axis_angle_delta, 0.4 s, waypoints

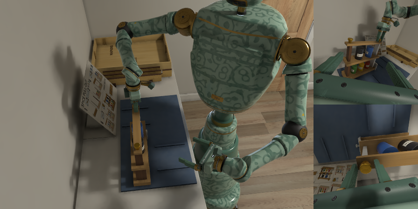R 349 -335 309, 2 -2 -100, 70 71 0, 42. L 454 20 330, 0 -99 -11, -100 0 -1, 110. Base. Camera 1071 305 1250, -58 -41 -70, -55 84 -3

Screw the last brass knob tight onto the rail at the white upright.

right position: 0.0 0.1 0.0; rotation: 0.00 0.01 1.00 53.8
left position: 0.0 0.0 0.0; rotation: -0.44 -0.27 0.86 0.3
base: 0.0 0.0 0.0
